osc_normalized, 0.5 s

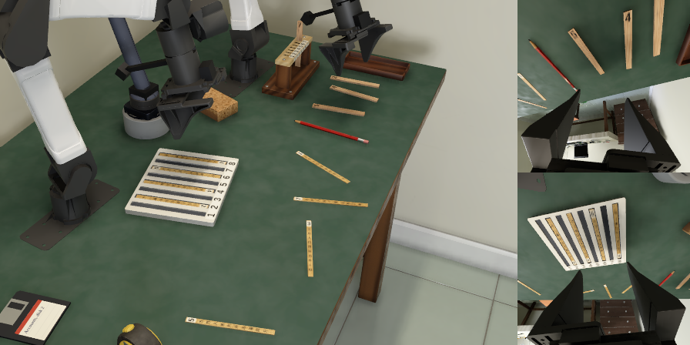R 165 -90 917, 26 6 -96, -34 94 -3, 75. L 336 303 912, 42 -4 -91, 40 91 14, 75. Camera 837 -940 1626, -40 68 -61, 86 51 1

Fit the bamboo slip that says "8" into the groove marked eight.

[-0.030, -0.062, 0.087, 0.012, -0.007, 0.000, -0.99, 0.000, 0.000, 0.000, 0.000, 0.000, 0.000, -1.00]
